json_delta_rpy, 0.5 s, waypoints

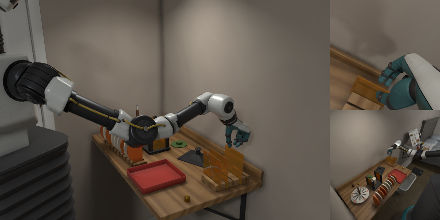R 574 -587 165, 9 15 -99, 85 -53 0, 15, tips 15 32 125, 23 62 125, 6 62 125, -10 40 66, -22 39 60. Base. Camera -528 -952 666, 81 50 -30, 53 -85 -1

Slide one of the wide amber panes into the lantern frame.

{"arm": {"position": {"x": 6.5, "y": -4.2, "z": -34.6}, "rotation": {"roll": -0.1, "pitch": 0.0, "yaw": 0.0}, "thumb": {"thumb_x": 0.0, "thumb_y": -0.1, "thumb_z": 0.0}, "index": {"index_x": 0.0, "index_y": -0.1, "index_z": 0.0}, "middle": {"middle_x": 0.0, "middle_y": 0.1, "middle_z": 0.0}, "ring": {"ring_x": 0.0, "ring_y": 0.0, "ring_z": 0.1}, "little": {"little_x": 0.2, "little_y": 0.1, "little_z": 0.0}}, "base": {"forward": 0.0, "left": -0.1, "turn_left": 0.0}}
